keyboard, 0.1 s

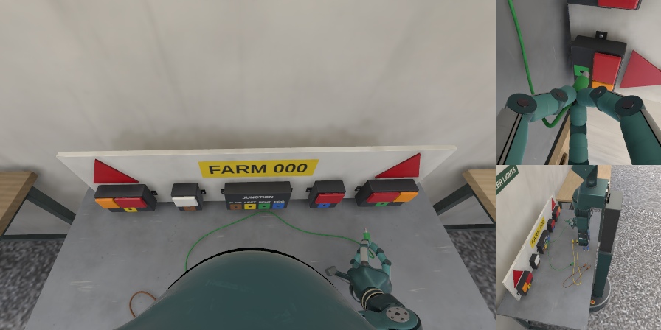R 342 652 184, 38 32 87, 49 -87 10, 4, tips 0 -12 153, 6 3 151, -10 6 153. Base. Camera 757, 0 81 58, 100 0 0

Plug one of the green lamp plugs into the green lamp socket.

> f2 x4
